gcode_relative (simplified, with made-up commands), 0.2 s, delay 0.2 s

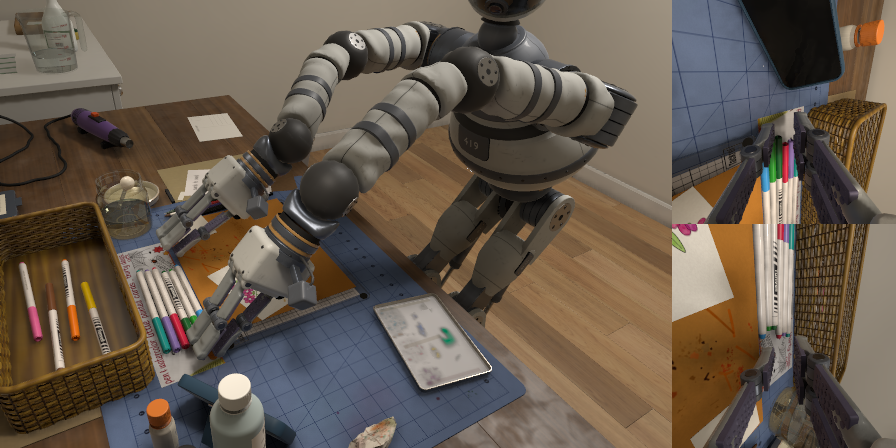R 722 36 44, 83 0 -56, 56 0 83, 21. L 737 247 37, 67 0 -75, 75 0 67, 21. Camera 844 672 497, -45 -70 -56, -86 51 6

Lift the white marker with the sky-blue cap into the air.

G4 P0
